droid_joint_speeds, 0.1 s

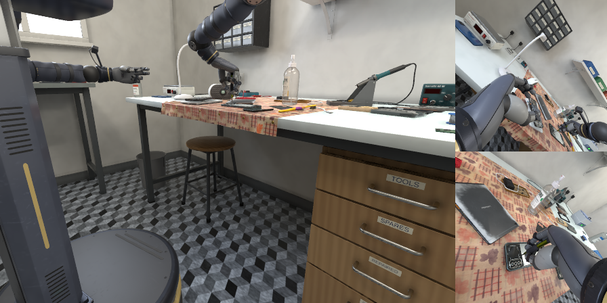R joints 70 31 -101 98 33 -97 125, 546 -186 819, 8 -9 -99, 65 -75 12, 0, tips 16 41 123, 25 61 125, 6 52 124, -10 43 57, -22 42 51. L joints -17 27 7 103 120 -36 -3, 471 229 904, 29 -96 0, -96 -29 0, 35, tips 15 -22 124, 24 -72 125, 6 -72 125, -10 -40 66, -22 -39 59. Torso joints 702. Base. Camera -283 -670 856, 82 49 -29, 52 -86 0

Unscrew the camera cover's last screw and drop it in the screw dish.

[0.00, 0.00, 0.00, 0.00, 0.00, 0.00, 0.00, 1.00, 0.000, 0.012, -0.003, 0.000, 0.000, 0.000, 0.000, 0.000, 0.000, 0.000, 0.000, 0.000, 0.000, 0.000, 0.000, 0.00, 0.00, 0.00, 0.00, 0.00, 0.00, 0.00, 0.64, 0.000, 0.000, 0.000, 0.000, 0.000, 0.000, 0.000, 0.000, 0.000, 0.000, 0.000, 0.000, 0.000, 0.000, 0.000, 0.000, 0.000, 0.000, 0.00]
